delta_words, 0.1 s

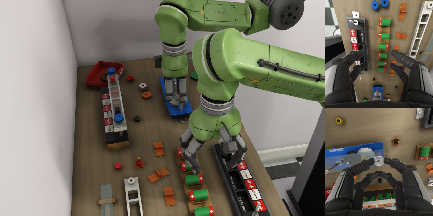R 17 595 734, 0 100 -1, 6 -1 -100, 17, tips 18 -16 146, 18 17 146, -18 5 145, -18 -4 145. L 86 533 441, 0 100 0, -99 0 -17, 55, tips 18 36 146, 18 -36 146, -18 -36 147, -18 36 146. Base. Camera 683, -2 66 75, 100 3 0

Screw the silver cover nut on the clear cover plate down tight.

R right 1 away 5 cw 16 close 15t500523489i498467482m500469479r500531479 L right 0 open 1t500500500m500500500 B500500500
